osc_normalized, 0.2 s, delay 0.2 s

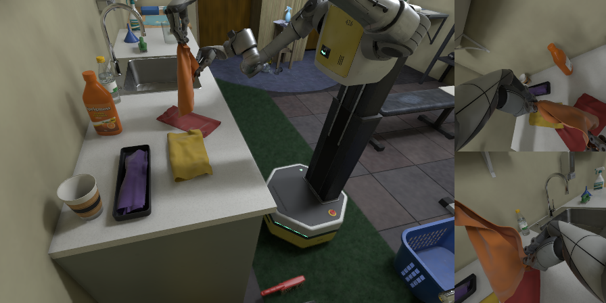R 675 -125 1113, 68 41 -61, 55 -83 5, 0, tips 17 43 135, 28 52 135, 7 54 136, -11 51 131. L 728 -49 1261, -6 18 -98, -88 -47 -4, 0, tips 17 -44 136, 25 -57 136, 6 -53 135, -11 -51 131. Base. Camera 826 815 1505, -23 -72 -66, -96 28 3

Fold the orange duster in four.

[0.016, -0.106, 0.041, -0.063, 0.081, 0.163, 1.00, 0.000, 0.000, 0.000, 0.000, 0.000, 0.000, 0.000, 0.000, 0.000, 0.000, 0.000, 0.000, 0.005, -0.007, -0.009, -0.030, -0.008, -0.106, 1.00, 0.000, 0.000, 0.000, 0.000, 0.000, 0.000, 0.000, 0.000, 0.000, 0.000, 0.000, 0.000, 0.000, 0.000, 0.000]
